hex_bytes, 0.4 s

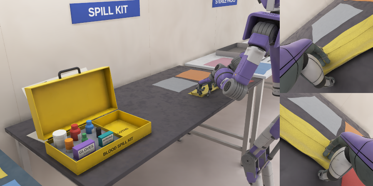R 544 633 1796, -4 100 5, -73 -7 67, 38, tips 15 20 124, 23 73 125, 6 73 125, -10 40 66. L 406 632 1651, -5 100 5, 73 7 -68, 37, tips 15 -20 124, 24 -73 125, 7 -73 125, -10 -40 66. Base. Camera 649, -1 35 94, 100 4 0

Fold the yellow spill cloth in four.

80180180E800800800DB88088FF7CD7F37957F88007887E67FD8017DF80A80081E800800800A7A7FF7DF8007FA81D7FA80081C7FF800800800800800800
